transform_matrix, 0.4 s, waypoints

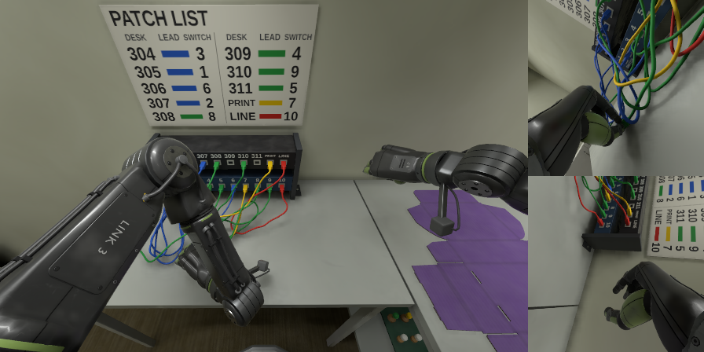R 496 -308 1008, 63 -33 -71, 46 89 0, 15, tips 15 26 124, 15 68 125, 7 43 74, -10 40 66, -22 39 60. L 358 200 822, 23 64 -73, -68 -43 -59, 0, tips 15 -40 123, 16 -54 125, 6 -44 70, -10 -41 61, -21 -40 56. Base. Head 0 42. Camera 105 -3 1352, 75 0 -66, 0 -100 0
right matrix: -0.628 0.458 0.629 0.496 0.321 0.889 -0.327 -0.308 -0.709 -0.004 -0.705 1.008; gripper: 0.015; thumb: 0.015 0.026 0.124; index: 0.015 0.068 0.125; middle: 0.007 0.043 0.074; ring: -0.010 0.040 0.066; little: -0.022 0.039 0.060
left matrix: 0.695 -0.682 0.228 0.358 -0.633 -0.430 0.644 0.200 -0.341 -0.592 -0.730 0.822; gripper: 0.000; thumb: 0.015 -0.040 0.123; index: 0.016 -0.054 0.125; middle: 0.006 -0.044 0.070; ring: -0.010 -0.041 0.061; little: -0.021 -0.040 0.056
base: 0.000 0.000 0.000
head: 0.000 0.726

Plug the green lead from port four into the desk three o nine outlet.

right matrix: -0.628 0.458 0.629 0.496 0.320 0.889 -0.327 -0.308 -0.709 -0.003 -0.705 1.008; middle: 0.006 0.043 0.074
left matrix: 0.698 -0.677 0.234 0.358 -0.633 -0.430 0.644 0.199 -0.336 -0.597 -0.728 0.829; thumb: 0.015 -0.038 0.123; index: 0.016 -0.056 0.124; middle: 0.006 -0.043 0.070
